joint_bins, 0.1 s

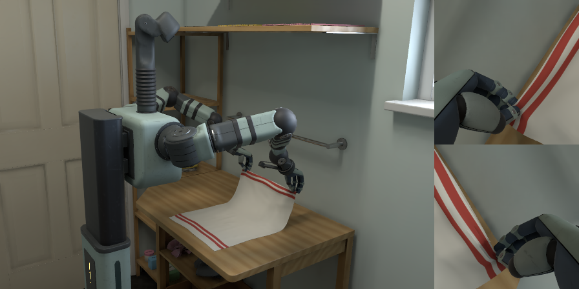R joints 108 29 52 96 36 23 -39, 602 -143 142, 10 -2 -99, 98 18 10, 0, tips 13 42 100, 19 47 105, 4 47 104, -11 43 102. L joints 107 33 55 97 37 23 -42, 600 151 147, 11 0 -99, -98 18 -10, 0, tips 14 -39 102, 19 -48 105, 4 -46 104, -10 -43 102. Torso joints 736. Base. Camera -533 -1246 726, 55 79 -25, 82 -57 1

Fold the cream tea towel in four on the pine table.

132 132 128 138 130 133 131 0 128 128 128 128 128 128 128 128 128 128 128 128 132 131 128 138 131 133 132 0 128 128 128 128 128 128 128 128 128 128 128 128 128 128 128 128
